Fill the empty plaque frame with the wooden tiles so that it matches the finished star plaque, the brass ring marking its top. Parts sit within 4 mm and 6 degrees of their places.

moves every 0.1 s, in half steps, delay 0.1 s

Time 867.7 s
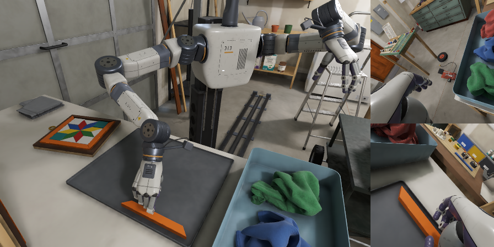C531 R482641360500600500480500402019t517523607i517570608m507544574r490540566l478539559e435568446 L624563422500600500463500593096t515512623i521394624m504394625r487393622l472396602e678541493

R499520484500534500500
R499520492500522500500
R500514497
R500504500500504500500
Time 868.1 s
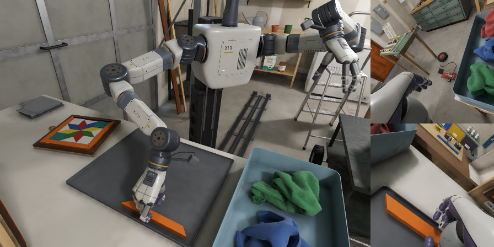C531 R482645356501600500455501411019t517523607i517570608m507544574r490540566l478539559e441573440 L624563421500600500463500593096t515512623i521394624m504394625r487393622l472396602e678541493

hold
R500500500
R500502500
R498512499
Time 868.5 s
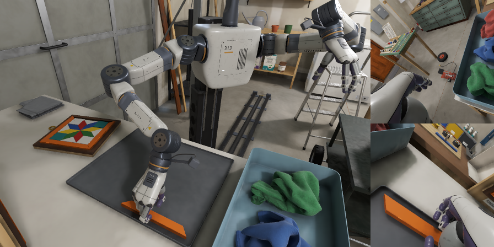C531 R482645356501600500453501412019t517523607i517570608m507544574r490540566l478539559e441574440 L624563422500600500463500593096t515512623i521394624m504394625r487393622l472396602e678541493

R498522499500500503500
R500524500
R500518500
R500510500
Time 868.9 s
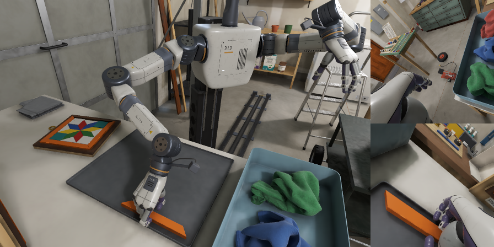C531 R481649356499600500453500412019t517523607i517570608m507544574r490540566l478539559e442575439 L624563422500600500463500593096t515512623i521394624m504394625r487393622l472396602e678541493

hold
hold
Rt500505500i500495500
hold
Ri500495500
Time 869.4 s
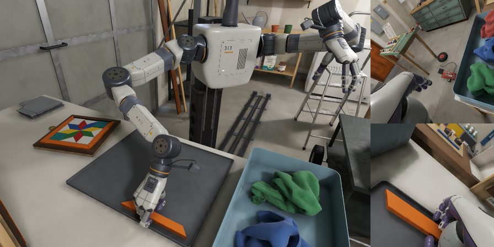C531 R481650356499600500453500412018t517524607i517570608m507544574r490540566l478539559e443576439 L624563422500600500463500593096t515512623i521394624m504394625r487393622l472396602e678541493

Ri501495500
Rt501501500i501495500
Rt501502500i500499500
Rt500502498i500497498
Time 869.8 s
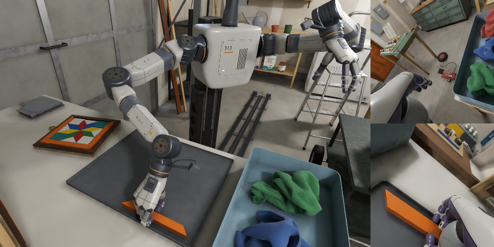C531 R481650356499600500453500412011t517528607i518563608m507544574r490540566l478539559e443576439 L624563422500600500463500593096t515512623i521394624m504394625r487393622l472396602e678541493

Rm500500498r500500498l501500499
R500500500t500503498i501495498m500500497r500500497l501500498
R500492500t500504498i501494498m500500497
R499480502500502500500t500505498i501493498m500500497r500500497l500500498
R493462509498506499500m500500497l500500498
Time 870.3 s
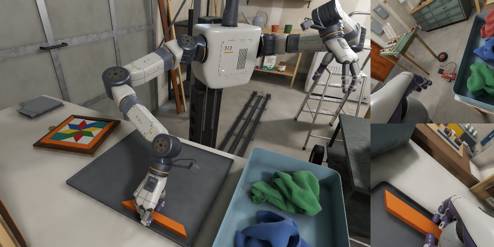C531 R481649356499600500453500412010t517529607i518564608m507544571r490540563l479540557e442575439 L624563421500600500463500593096t515512623i521394624m504394625r487393622l472396602e678541493

R483450525498514499500t500506497i501492496r500501498
R465454549500528500500m500500498r500501498l500501498
R451468573503542500500t500507496i502491495m500500498r500501498
R436482592503554500500
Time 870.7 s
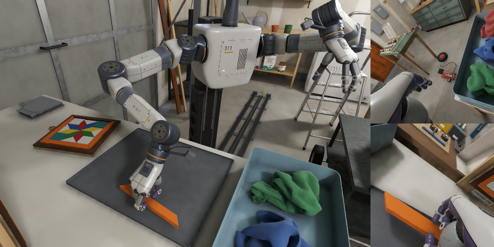C531 R476640363500600500440500420010t517529607i518564608m507544568r490541561l479540555e438571443 L624563422500600500463500593096t515512623i521394624m504394625r487393622l472396602e678541493

R427490603500562500500t500509496i502490495m500500498r500501498l500500498
R425496609500564500500
R425500609503564500500t501510495i502488494m500500498r500501498l500501498
R424502611503566500500
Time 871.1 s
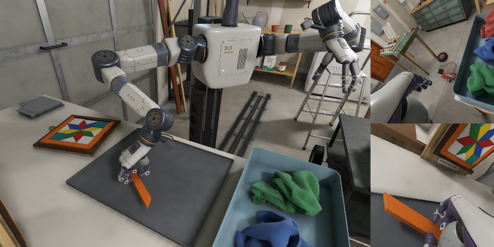C531 R462638385500600499412500453010t517529607i518563608m507544566r490542558l478540553e430564453 L624563422500600500463500593096t515512623i521394624m504394625r487393622l472396602e678541493

R423502612503566500500
R424502611503564500500t500512494i502487493m500501499r499501498l500500499
R424500611503564500500e479454557
R424500611502566501500e481456561
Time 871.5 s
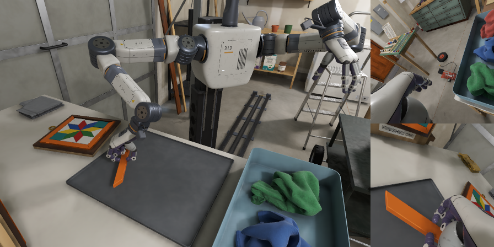C531 R446638409501600499400501498011t518529607i518563608m507545564r490543557l478541551e424554464 L624563422500600500463500593096t515512623i521394624m504394625r487393622l472396602e678541493

R425500609502566501500
R423502612503566500500
R427502610501564498500
R425500609501564498500
